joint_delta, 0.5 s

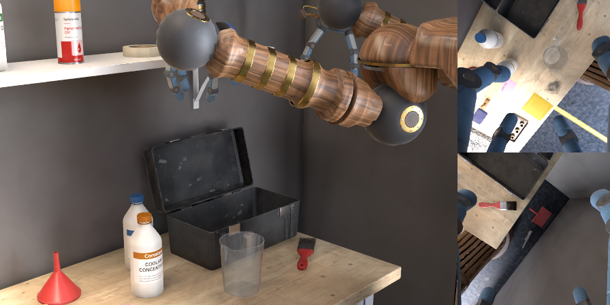R joints -51 115 72 106 70 100 -140, 630 -262 1453, 12 9 -99, -16 -98 -11, 195, tips 0 -110 179, 109 0 179, 0 109 179, -109 0 179. L joints 66 109 -67 107 -64 98 -52, 604 310 1452, 7 -11 -99, -19 -98 9, 142, tips 0 111 178, 57 0 184, 0 -50 184, -57 0 184. Torso joints 473. Camera -591 1370 1708, 69 -68 -26, -70 -71 -1

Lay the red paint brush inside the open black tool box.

L500500501500501500501472t500503499i490500495m500534486r510500495
